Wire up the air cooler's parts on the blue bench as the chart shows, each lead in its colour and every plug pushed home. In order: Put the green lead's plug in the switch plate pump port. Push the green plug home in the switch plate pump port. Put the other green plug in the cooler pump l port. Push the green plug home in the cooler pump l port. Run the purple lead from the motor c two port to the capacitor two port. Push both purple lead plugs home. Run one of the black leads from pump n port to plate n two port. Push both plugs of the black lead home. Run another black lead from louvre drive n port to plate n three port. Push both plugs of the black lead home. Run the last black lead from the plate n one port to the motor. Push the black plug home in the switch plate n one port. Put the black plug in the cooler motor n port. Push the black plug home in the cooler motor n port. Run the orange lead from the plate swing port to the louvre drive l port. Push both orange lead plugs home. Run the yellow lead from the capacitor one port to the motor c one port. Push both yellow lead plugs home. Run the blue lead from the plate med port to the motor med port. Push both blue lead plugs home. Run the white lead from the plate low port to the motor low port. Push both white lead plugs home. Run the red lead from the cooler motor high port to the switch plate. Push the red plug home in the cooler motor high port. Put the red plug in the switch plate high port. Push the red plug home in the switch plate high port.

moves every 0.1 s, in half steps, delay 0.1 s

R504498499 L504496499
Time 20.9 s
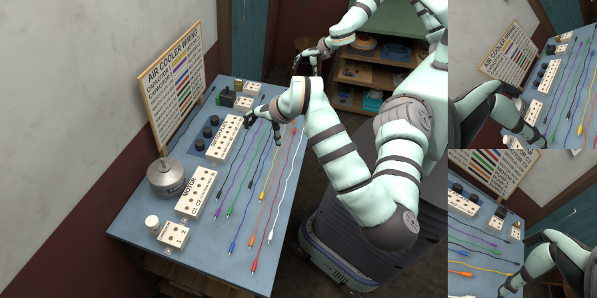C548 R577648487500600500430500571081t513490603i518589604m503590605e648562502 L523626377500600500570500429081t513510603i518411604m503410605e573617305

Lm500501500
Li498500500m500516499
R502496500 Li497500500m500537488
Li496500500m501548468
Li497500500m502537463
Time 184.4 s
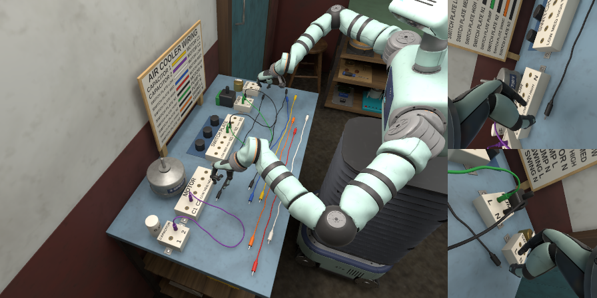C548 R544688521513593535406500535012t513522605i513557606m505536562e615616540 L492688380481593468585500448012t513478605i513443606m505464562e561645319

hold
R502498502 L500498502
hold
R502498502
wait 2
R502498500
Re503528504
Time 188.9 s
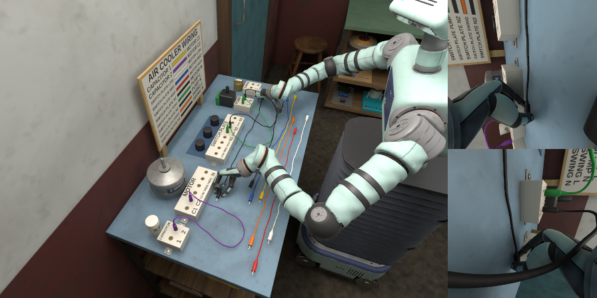C548 R544704521521571568405500530003t512529605i513552607m505536562e619666526 L492704381464571439586501450004t512472605i512446607m505464562e560659330

Rt500501499i501493498 Lt500495500i501511499
Rt501506498i502489496m500500499 Lt500498499i501509498
Rt502511496i503485494m500500497 Lt501493497i502513496m500500498
Rt502514495i503485494 Lt502488495i503518493m500500497
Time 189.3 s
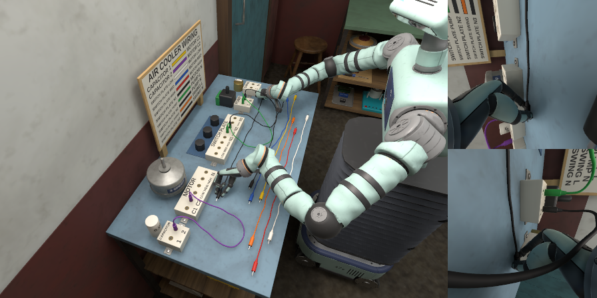C548 R544704521521571568405500530001t512529605i513549607m505536562e619666526 L492704381464571439586501450001t512470605i513448607m505464562e560659330

Rt502515495m500500497 Lt502487495i503519493
Rt502516495i503482493m500500497 Lm500500497
Rt502515496 L504504497m500500497
hold
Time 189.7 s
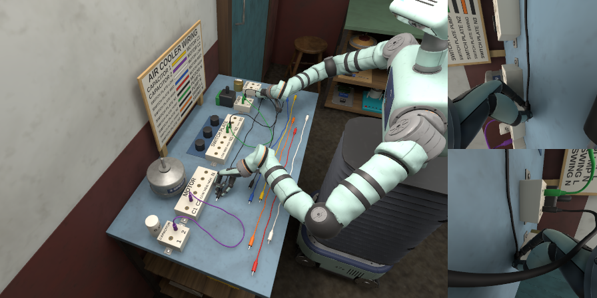C548 R544704521521571568405499530000t513531604i513550607m505537558e619666526 L492704381464571439586501450000t512468604i513449607m505464560e560659330

R504504501t502514495m500500497 Lm500500497
hold
hold
R502504502m500500498 Lm500500498
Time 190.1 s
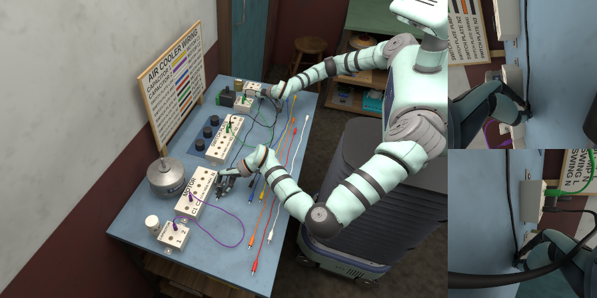C548 R544704521521571568405499530000t513531605i513550607m506537555e619666526 L492704381464571439586501450000t512468604i513449607m506463556e560659330

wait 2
Rm500501499 Lm500499498
R504498499 L504498497
R506490499 L506490499
R513478493498500500500e503494507 L514480497
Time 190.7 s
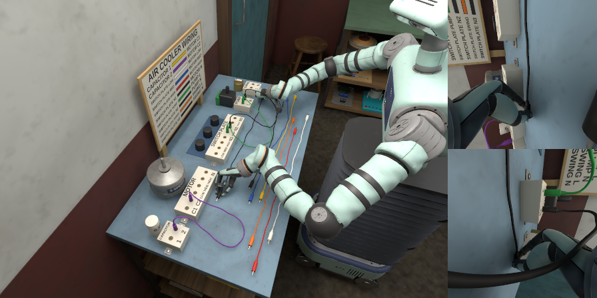C548 R544704521521571568405500530000t513531605i513550607m506537553e619666526 L493704381464571439586501450000t512469604i513450607m506463553e560659330

R528468486494498501500t501510497i502486496 L529468492504500497500t501491498i502513496
R548468476490498502500t501509497i502487496 L552466484509500494500t501494498i502509497
R571474468484500503500t501511497i502486496 L573472478514500489500t501492498i502510497m500500501e523476451
R583478466478500500500t502513496i503485495 L582478472517500484500t502489496i502511496e528468444
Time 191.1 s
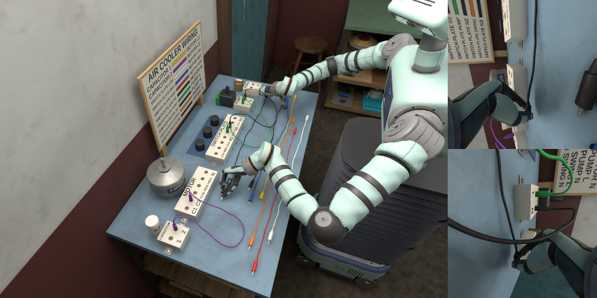C548 R549699518519574564404500529001t513530605i513549607m506538553e623667528 L499699379466574442586500449002t512471605i513451606m506462553e563657325

R585482463473500497500t502515495i503484494e556530503 L584480471517498480500t502487496i502512496e530462445
R581484466471500496500t502516494i503483493 L583482474517498474500t502486495i502513495m500500499
R575484467467500490500i502483494 L577484475516498468500t502485495i502514495
R571486468467500488500e537522493 L573484478516498466500t502484495i502515495
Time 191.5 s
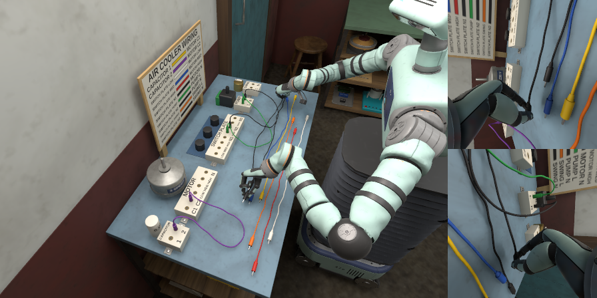C548 R569695509520586546404508527001t513530605i514549606m506538553e638676528 L519695373479586454586493449001t512470605i514452606m506462553e571645310

R568486471467502488500e531490523 L570484480518498466500t502485495
R558482483466502492500e531466543 L560480494521498470500i502515494
R540474496467500500500e538468539 L547472519524498475500
R519466513469498510500e547486521 L532464547527500482500
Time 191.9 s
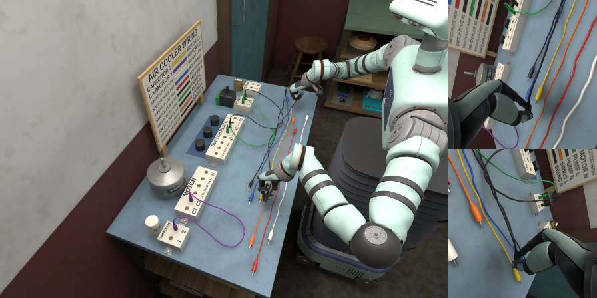C548 R582692503525593527405519524000t513531605i513549607m506538553e644673533 L532692371498594465584483448000t512470605i514451607m506462553e575635304

R501460528473498519500 L516458570531500490500
R491456538474498525500 L506454584533498494500
R488454541475498529500 L505452589534498495500t503487496i503514495
R488456541477498529500 L505454589534500495500t503486495i503515494
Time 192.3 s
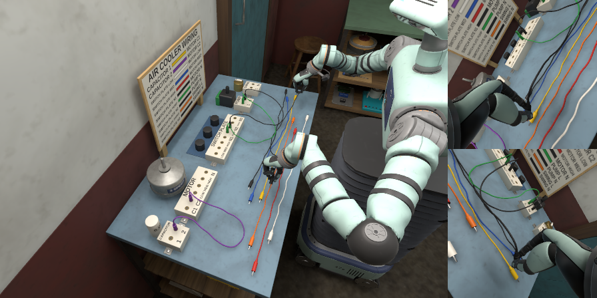C548 R582683509510599503402509518000t513531605i513549607m506538553e658673535 L536683389507599490583489445000t512470605i513451606m506462553e570637308

R486458541477498527500e526524479 L503458589534500495500
R479462541477496527500e512528475 L497462590534502497500
R473470540476494525500e499526476 L492470593535504499500i501515495
R467478539476492523500e485524476 L488478596535506499500
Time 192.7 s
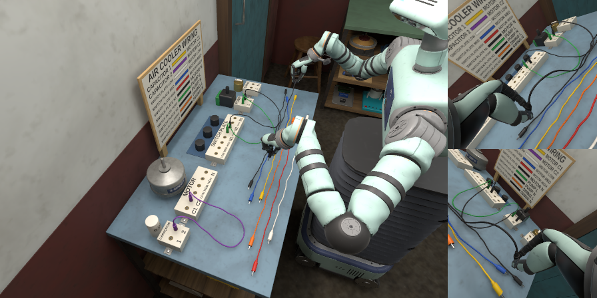C548 R578675516492599487401494515000t513531605i513549607m506538553e662676532 L536675407509599512582499443000t513470605i515451606m506462553e564644316

R461484538476490521500e475520478 L484482597535508499500
R458486537475490519500e466514482 L482486597535508501500
R458486537478490521500 L482486597535508503500
R458486537478490521500 L480486598535508501500
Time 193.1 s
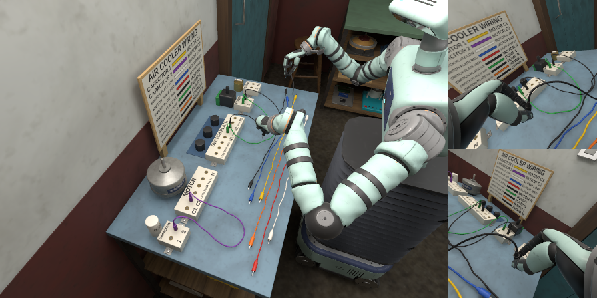C548 R568671524479592467402481510000t513531605i513549607m506538553e657680528 L533671429511593535579513440000t513470605i513451607m506462553e559656330

R458486535477488519500 L480488596535508501500
R456486535477488519500 L480488596533508502500
R454488535477490517500e442494493 L475488592531506500500
R448490535480494510500 L465492584526504497500
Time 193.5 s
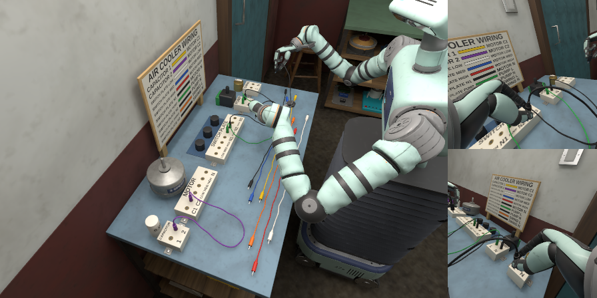C548 R557668533470579447406468506000t513531605i513549607m506538553e645679527 L527668455515580558574530440000t513470605i513451607m506462553e557668351

R437496531484496501500 L451498571517502493500
R428504526486498491500 L438508557505502485500
R427516522488500480500 L433518542496500478500
R438528518491502473500 L438530526491498475500
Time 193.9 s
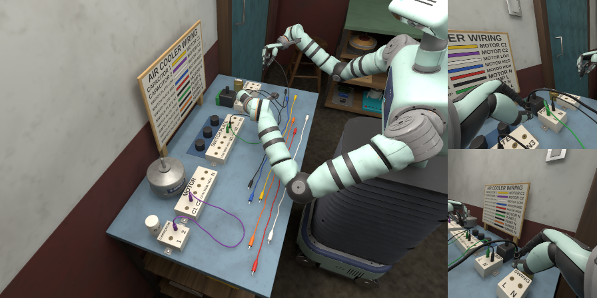C548 R542669539474571435405471506000t513531605i513549607m506538553e629670529 L516668470524573565575528441000t513470605i513451607m506462553e552663365

R458542512492502471500 L456546515491498473500
R475550507492502471500 L473552507489498474500
R488548502493502475500 L484550501490498478500
R494538501496502480500 L493540497493498483500
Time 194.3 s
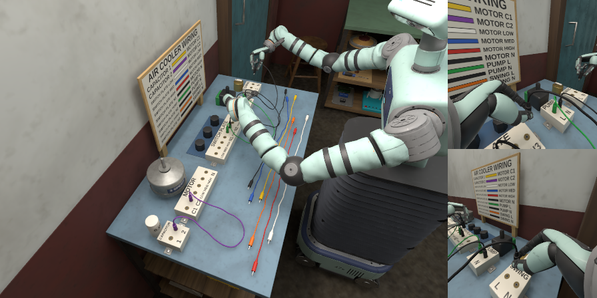C548 R533677542487570430401490508000t513531605i513549607m506538553e621663530 L508677474537571560579510440000t513470605i513451607m506462553e550660372

R498522498498502488500 L497524496496498491500
R502508498 L500512498497498496500t503488496i502513495
R504500497502500498500t502511496i502486495 Lt503492497i501509497
R504498497t501507498i501489497 Lt503493498i501508498m500500501
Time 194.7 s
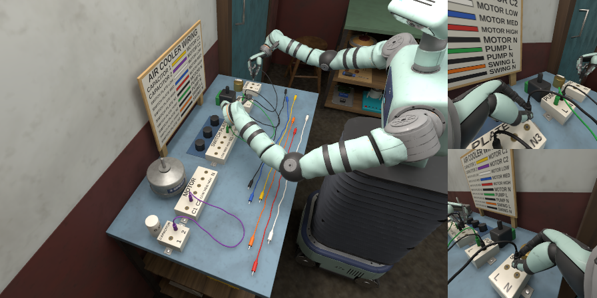C548 R533684542494569428400500509000t513531605i513549607m506538553e617660529 L507684474543569558580500440001t513470605i513451606m506462553e551661375

Rm500500501 Lt502491498
Rt502509497i502490497 Lm500500502
Rm500500502 Lt500491497
hold
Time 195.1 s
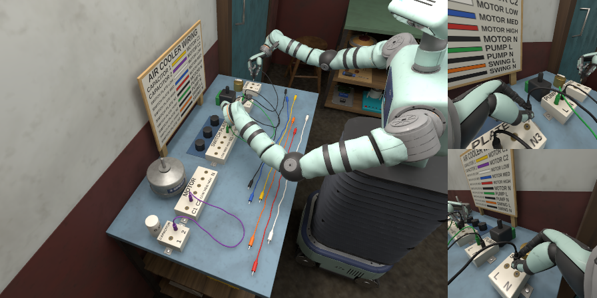C548 R533684542494569428400500508001t513529605i513549607m506538554e617660529 L507684474543570558580500440001t515470605i513450607m506462554e551660375

R503494495 L503496495
R503494493
L501496496
hold
